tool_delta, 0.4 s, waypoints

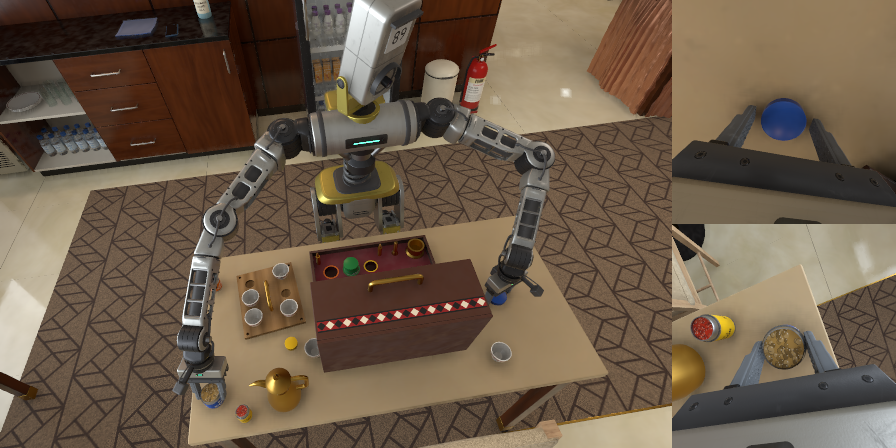R -383 1065 308, -1 94 -34, -100 0 2, 55. L 452 1092 597, 0 100 0, -87 0 -49, 76. Base. Camera 1105, -4 77 64, 100 5 0

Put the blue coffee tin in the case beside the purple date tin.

R501497486500500500490 L500500500 B500500500
